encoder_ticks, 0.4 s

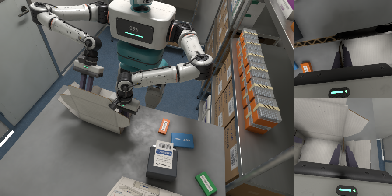R joints 103 36 -102 123 63 -80 91, 490 -111 117, 55 0 -83, 2 -100 1, 20. L joints 100 27 -107 94 90 -74 67, 512 111 46, 14 0 -99, 2 -100 0, 5. Torso joints 337. Base. Camera 906 330 786, -62 -18 -77, -36 93 7
3225,2455,889,3451,2766,1141,3079,20,3183,2358,836,3115,3078,1201,2811,5,337,0,0,2048

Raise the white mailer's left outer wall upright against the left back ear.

3283,2519,932,3446,2941,1138,2853,20,3183,2359,836,3116,3077,1202,2812,1,337,0,0,2048
